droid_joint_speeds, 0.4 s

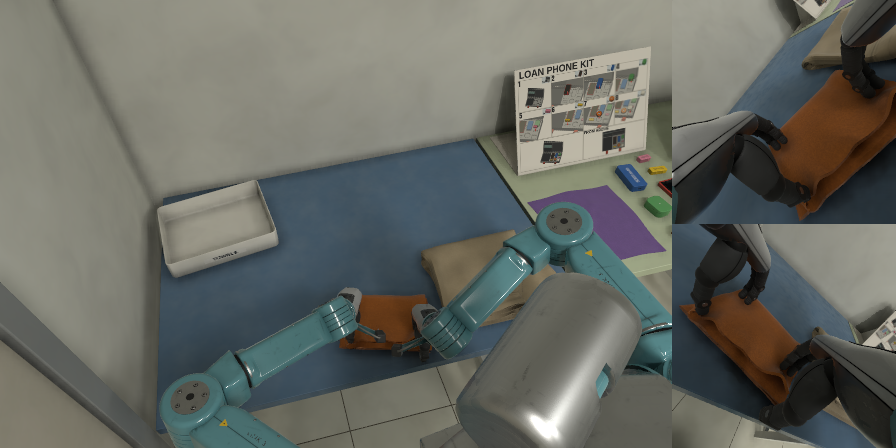R joints 106 8 -106 119 60 -96 131, 425 -10 833, -7 2 -100, 95 -31 -7, 61, tips 15 9 124, 21 85 125, 4 84 125. L joints 95 45 -96 118 48 -59 59, 524 113 830, 1 -1 -100, -90 44 -2, 68, tips 16 -6 125, 21 -89 125, 4 -89 125. Torso joints 204. Base. Camera 4 278 1781, 64 -18 -75, -33 -94 -6

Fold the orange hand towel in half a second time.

[0.01, 0.01, 0.02, 0.01, 0.03, 0.00, -0.01, 0.37, 0.000, 0.000, 0.000, 0.002, 0.000, 0.000, 0.002, 0.000, 0.000, 0.00, 0.00, 0.00, 0.00, 0.00, 0.00, 0.00, 0.27, 0.000, 0.000, 0.000, 0.000, 0.000, 0.000, 0.000, 0.000, 0.000, 0.000, 0.000, 0.000, 0.000]
